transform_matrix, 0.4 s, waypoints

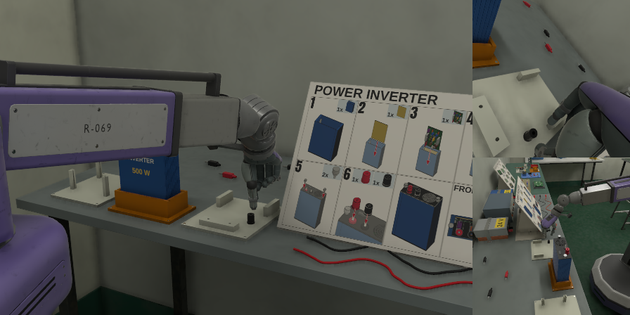R 697 -254 56, 0 0 -100, 100 7 0, 14, tips 15 25 122, 15 71 123, 7 36 87, -9 31 78, -18 32 70. Base. Camera -546 -453 535, 94 18 -29, 18 -98 -2
matrix: -0.070 0.998 0.001 0.697 0.998 0.070 0.002 -0.254 0.002 0.001 -1.000 0.056; gripper: 0.014; thumb: 0.015 0.025 0.122; index: 0.015 0.071 0.123; middle: 0.007 0.036 0.087; ring: -0.009 0.031 0.078; little: -0.018 0.032 0.070
base: 0.000 0.000 0.000

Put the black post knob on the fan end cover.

matrix: -0.070 0.998 0.001 0.700 0.998 0.070 0.002 -0.245 0.002 0.001 -1.000 0.021; gripper: 0.013; thumb: 0.014 0.025 0.122; middle: 0.006 0.036 0.087; little: -0.018 0.033 0.070
